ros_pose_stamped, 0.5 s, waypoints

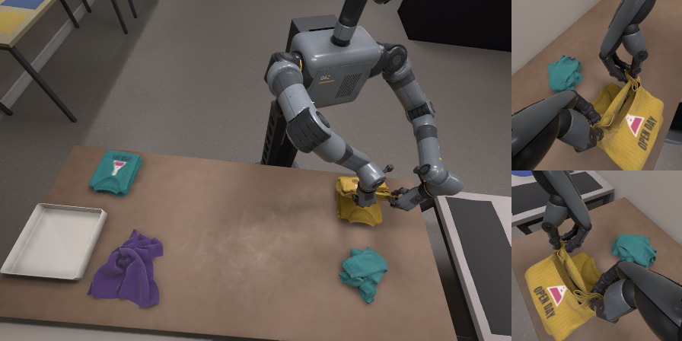R 448 77 187, -54 22 -81, 84 13 -52, 0, tips 18 43 121, 25 60 125, 6 59 124, -13 53 121. L 497 211 187, -54 20 -82, -53 67 52, 0, tips 17 -43 121, 25 -58 124, 6 -58 124, -13 -53 121. Base. Camera 694 -538 1085, -45 21 -87, 30 95 7
right_pose: {position: {x: 0.4476, y: 0.0769, z: 0.1867}, orientation: {x: -0.652, y: -0.695, z: 0.109, w: 0.285}}
right_gripper: {position: 0.0000}
right_thumb: {thumb_x: 0.0184, thumb_y: 0.0432, thumb_z: 0.1211}
right_index: {index_x: 0.0247, index_y: 0.0600, index_z: 0.1246}
right_middle: {middle_x: 0.0056, middle_y: 0.0587, middle_z: 0.1243}
right_ring: {ring_x: -0.0131, ring_y: 0.0534, ring_z: 0.1208}
left_pose: {position: {x: 0.4972, y: 0.2105, z: 0.1872}, orientation: {x: 0.351, y: -0.886, z: -0.203, w: 0.224}}
left_gripper: {position: 0.0000}
left_thumb: {thumb_x: 0.0172, thumb_y: -0.0429, thumb_z: 0.1215}
left_index: {index_x: 0.0245, index_y: -0.0584, index_z: 0.1245}
left_middle: {middle_x: 0.0056, middle_y: -0.0578, middle_z: 0.1240}
left_ring: {ring_x: -0.0131, ring_y: -0.0526, ring_z: 0.1214}
base: {forward: 0.0000, left: 0.0000, turn_left: 0.000}

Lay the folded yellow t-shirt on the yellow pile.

right_pose: {position: {x: 0.4779, y: 0.0638, z: 0.1363}, orientation: {x: -0.646, y: -0.684, z: 0.120, w: 0.317}}
right_thumb: {thumb_x: 0.0206, thumb_y: 0.0630, thumb_z: 0.1116}
right_index: {index_x: 0.0237, index_y: 0.0443, index_z: 0.1181}
right_middle: {middle_x: 0.0056, middle_y: 0.0514, middle_z: 0.1207}
right_ring: {ring_x: -0.0133, ring_y: 0.0538, ring_z: 0.1209}
left_pose: {position: {x: 0.5262, y: 0.1970, z: 0.1348}, orientation: {x: 0.347, y: -0.875, z: -0.227, w: 0.251}}
left_thumb: {thumb_x: 0.0205, thumb_y: -0.0642, thumb_z: 0.1113}
left_index: {index_x: 0.0236, index_y: -0.0426, index_z: 0.1183}
left_middle: {middle_x: 0.0056, middle_y: -0.0511, middle_z: 0.1209}
left_ring: {ring_x: -0.0131, ring_y: -0.0525, ring_z: 0.1214}
